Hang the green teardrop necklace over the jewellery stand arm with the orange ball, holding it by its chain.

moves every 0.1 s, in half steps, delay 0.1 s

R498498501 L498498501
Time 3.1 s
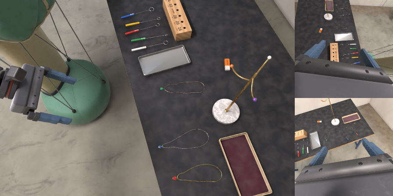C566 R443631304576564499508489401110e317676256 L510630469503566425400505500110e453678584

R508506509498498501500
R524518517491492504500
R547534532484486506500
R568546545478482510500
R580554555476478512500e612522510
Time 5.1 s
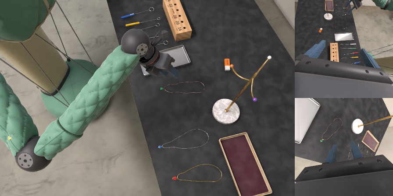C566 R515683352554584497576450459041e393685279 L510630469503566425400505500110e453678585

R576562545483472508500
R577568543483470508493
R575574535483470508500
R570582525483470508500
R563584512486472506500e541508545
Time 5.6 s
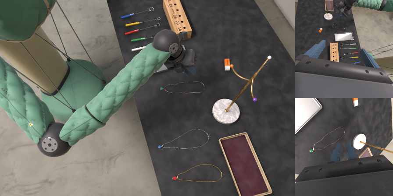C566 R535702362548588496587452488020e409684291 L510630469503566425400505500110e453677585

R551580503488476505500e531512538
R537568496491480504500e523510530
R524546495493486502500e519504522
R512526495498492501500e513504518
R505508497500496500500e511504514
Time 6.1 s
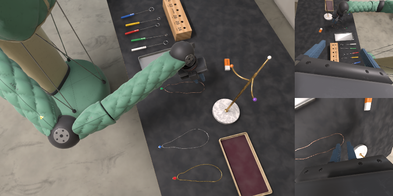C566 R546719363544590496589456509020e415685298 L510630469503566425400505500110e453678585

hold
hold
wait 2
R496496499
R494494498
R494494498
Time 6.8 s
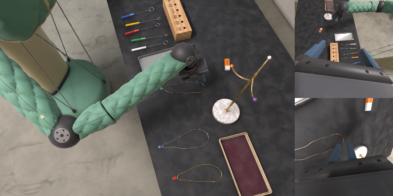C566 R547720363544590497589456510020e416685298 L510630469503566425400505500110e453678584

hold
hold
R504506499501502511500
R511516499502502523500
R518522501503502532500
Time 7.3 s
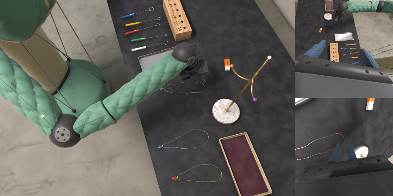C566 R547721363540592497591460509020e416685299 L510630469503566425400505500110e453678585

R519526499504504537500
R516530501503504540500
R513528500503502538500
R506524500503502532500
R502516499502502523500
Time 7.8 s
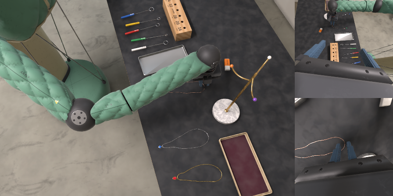C566 R552729363508600499600492506020e430679312 L511630469503566425400505500110e453678584

R498508499500502513500
hold
R497496497
hold
hold
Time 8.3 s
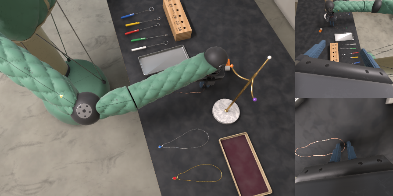C566 R552731363500600500600500505020e434678317 L510630469503566425400505500110e453678585

R498500499
R498504499
R498506499
R498506499
R496506499
R496506499
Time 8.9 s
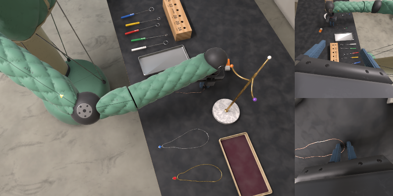C566 R552732363500600500600500505020e434678317 L510630469503566425400505500110e453678584

R496504499
R496496499
hold
hold
hold
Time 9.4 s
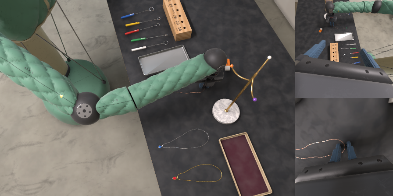C566 R552733363500600500600500505020e434678317 L510630469503566425400505500110e453678584

hold
hold
R498500499
R498502499500500500480
hold
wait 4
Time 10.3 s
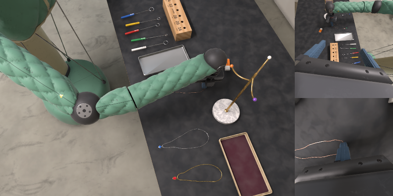C566 R552733363500600500600500505000e434678317 L510630469503566425400505500110e453678584

R492492500501500496500
R485480500500500492500
R476468497500500485500
R470458497499500483500
R459452496498500479500 L494496498
R452444499498502477500
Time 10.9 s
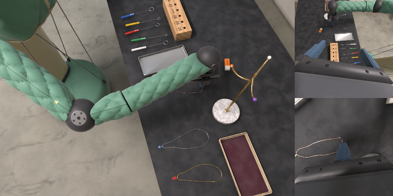C566 R548728363508600499600492504000e428679310 L510630469503566425400505500110e453678584

R441438495499506475500
R434432497501508475500e446514449
R424428497502510478500
R421430498505514483500
R418430495506518487500
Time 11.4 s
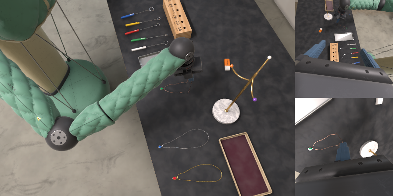C566 R534712363529596498596471500000e414681294 L510630469503566425400505500110e453678585

R418430497507520490500
R422424496509522492500
R430422496510524495500
R446418493509526496500e492496491
R465420492509526496500
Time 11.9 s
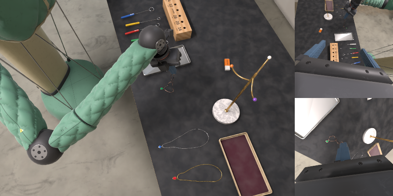C566 R514694362538592498590462481000e403681283 L510630469503566425400505500110e453678585

R490422491511526497500
R512422489511526497500
R535424487509526496500
R554432487509524496500
R573434484510524495500
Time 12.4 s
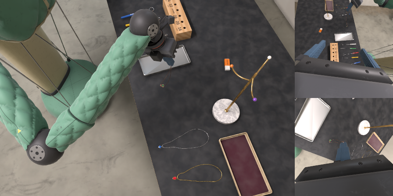C566 R513675359541591497582462457000e406677284 L510630469503566425400505500110e453678584

R587442482510526495500e562476543
R593448481508526494500e563476548
R595452482508526494500e563472550
R589454482508522494500e557470546
R575460485508520494500
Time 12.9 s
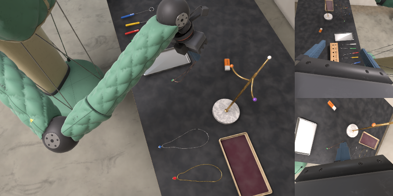C566 R536661355543590495569464437000e420669293 L510630469503566425400505500110e453678585

R562466487506518495500
R549472489505514497500
R538478492503510497500
R527484493503508497500
R512492495
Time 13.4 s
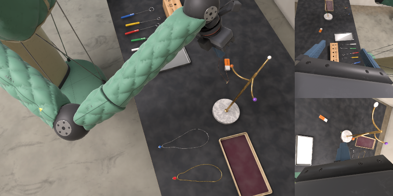C566 R552654352544589494558466426000e430662300 L510630469503566425400505500110e453678585

R503494497
hold
hold
hold
hold
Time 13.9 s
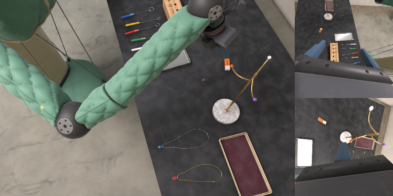C566 R554653352545589493557466425000e431662301 L510630469503566425400505500110e453678585

R496496499
hold
hold
hold
hold
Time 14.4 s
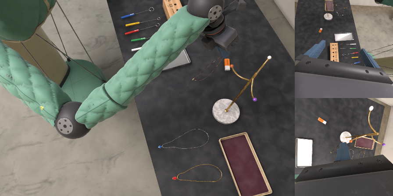C566 R554653352545589493557466425000e431662301 L510630469503566425400505500110e453678585

hold
hold
hold
hold
hold
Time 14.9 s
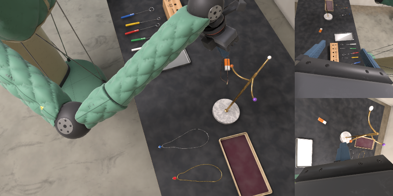C566 R554653352545589493557466425000e431662301 L510630469503566425400505500110e453678585

hold
hold
hold
hold
hold
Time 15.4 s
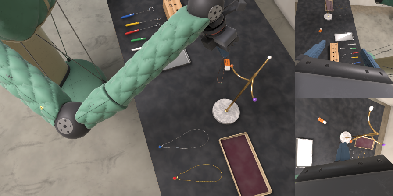C566 R554653352545589493557466425000e431662301 L510630469503566425400505500110e453678585

hold
hold
hold
hold
hold
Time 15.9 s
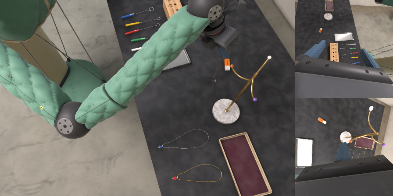C566 R554653352545589493557466425000e431662301 L510630469503566425400505500110e453678585

hold
hold
hold
hold
hold
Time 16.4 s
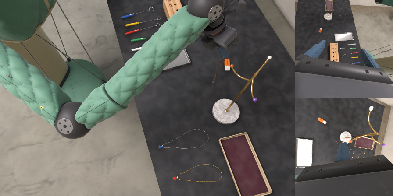C566 R554653352545589493557466425000e431662301 L510630469503566425400505500110e453678585

R502498494
R508500488
R517500478
R524498469
R527498466
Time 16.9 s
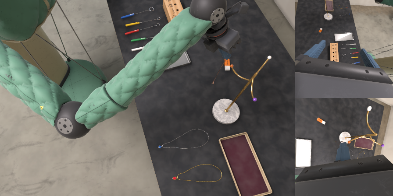C566 R556654350545589493557466425000e431661301 L510630469503566425400505500110e453678585

R526498468
R524500467e514496517
R524502467
R520514475
R514524481499500498500
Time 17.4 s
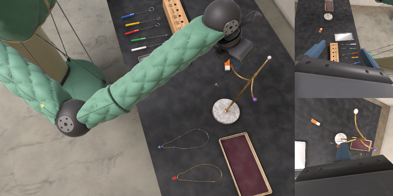C566 R563654342545589494557466425000e432659302 L510630469503566425400505500110e453678585

R507526490
R502520492
R499508498
hold
R496496499
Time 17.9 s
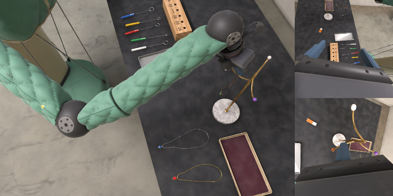C566 R566660339545589493556465425000e432660302 L510630469503566425400505500110e453678585

hold
hold
hold
hold
hold
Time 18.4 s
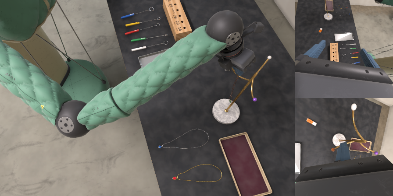C566 R566660339546589493556465425000e432661302 L510630469503566425400505500110e453678585

hold
hold
hold
hold
R496496499500500500513
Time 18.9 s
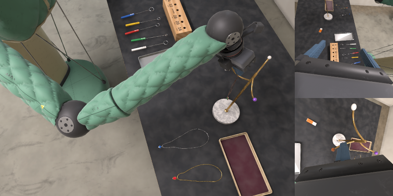C566 R566660339546589493556465425000e432661302 L510630469503566425400505500110e453678585

hold
hold
hold
R498494499
R496484499
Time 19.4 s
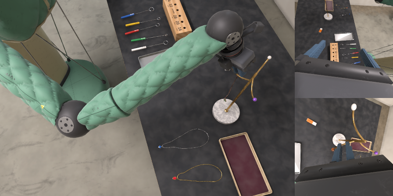C566 R566660339545589493556465425013e432660302 L510630469503566425400505500110e453678585

R493468502
R483448508
R470434516502500501540
R447432526500500500540e504490501
R425442536500500500540
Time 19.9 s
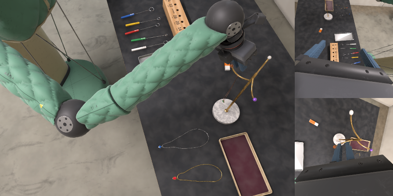C566 R563651341545589493556465425013e432657301 L510630469503566425400505500110e453678585

R413452541500500500540
R416454538500500500540e482474468
R432462532500500500540e488466471
R450470521501500502530e494480486
R473488513
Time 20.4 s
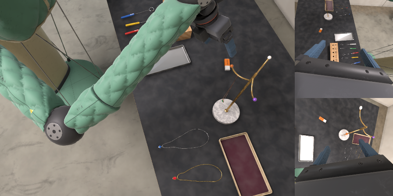C566 R546640349546588492556464425090e428653294 L510630469503566425400505500110e453678585

hold
R498498499500500500500 L498498499
hold
hold
hold
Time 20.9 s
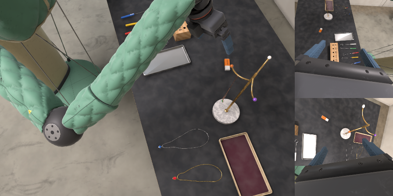C566 R542638352545589493557465425110e428653293 L511630469503566425400505500110e453678585

L496496499
hold
hold
hold
hold
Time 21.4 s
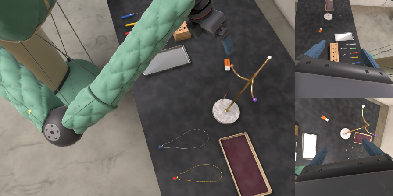C566 R542637352545589493557465425110e428653293 L510630469503566425400505500110e453678585

hold
hold
hold
hold
hold
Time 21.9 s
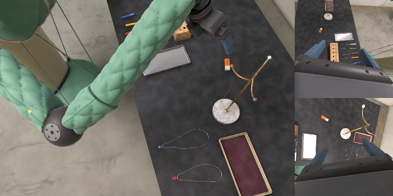C566 R542637352545589493557465425110e428653293 L510630469503566425400505500110e453678585

hold
hold
hold
hold
hold
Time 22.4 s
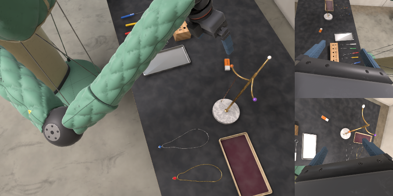C566 R542637352545589493557465425110e428653293 L510630469503566425400505500110e453678585

hold
hold
hold
hold
hold
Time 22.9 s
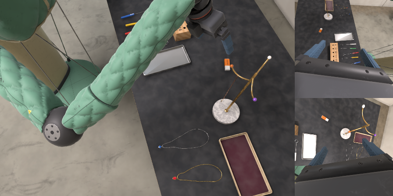C566 R542637352545589493557465425110e428653293 L510630469503566425400505500110e453678585

done
